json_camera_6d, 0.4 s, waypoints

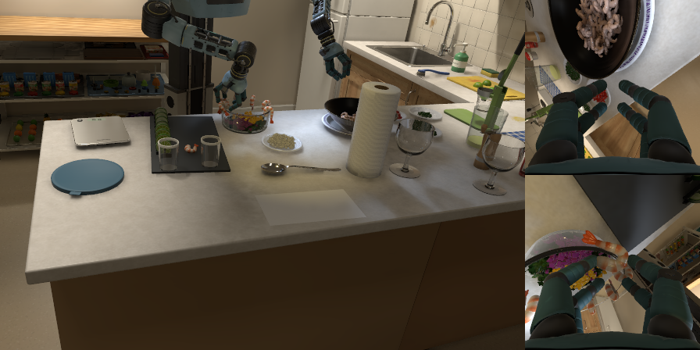R -126 -266 1646, -32 56 76, -84 -55 5, 37, tips 19 -26 131, 19 27 131, -19 22 130, -19 -20 130. L 328 -412 1875, 41 90 13, -71 23 66, 15, tips 19 16 131, 19 -15 131, -19 -16 131, -19 15 131. Base. Camera 1570, 9 -88 -47
{"right": {"position": [-0.126, -0.266, 1.646], "rotation": [-0.446, 0.621, -0.644, -0.835, -0.547, 0.051], "gripper": 0.037, "thumb": [0.019, -0.026, 0.131], "index": [0.019, 0.027, 0.131], "middle": [-0.019, 0.022, 0.130], "ring": [-0.019, -0.020, 0.130]}, "left": {"position": [0.328, -0.412, 1.875], "rotation": [-0.567, 0.365, -0.738, -0.712, 0.234, 0.662], "gripper": 0.015, "thumb": [0.019, 0.016, 0.131], "index": [0.019, -0.015, 0.131], "middle": [-0.019, -0.016, 0.131], "ring": [-0.019, 0.015, 0.131]}, "base": [0.000, 0.000, 0.000]}

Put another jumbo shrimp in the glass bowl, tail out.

{"right": {"position": [-0.125, -0.257, 1.652], "rotation": [-0.455, 0.621, -0.638, -0.832, -0.552, 0.055], "gripper": 0.023, "thumb": [0.019, -0.022, 0.130], "index": [0.019, 0.020, 0.130], "middle": [-0.019, 0.021, 0.130], "ring": [-0.019, -0.019, 0.130]}, "left": {"position": [0.328, -0.412, 1.875], "rotation": [-0.573, 0.363, -0.735, -0.708, 0.232, 0.667], "gripper": 0.015, "thumb": [0.019, 0.016, 0.131], "index": [0.019, -0.016, 0.131], "middle": [-0.019, -0.016, 0.131], "ring": [-0.019, 0.016, 0.131]}, "base": [0.000, 0.000, 0.000]}
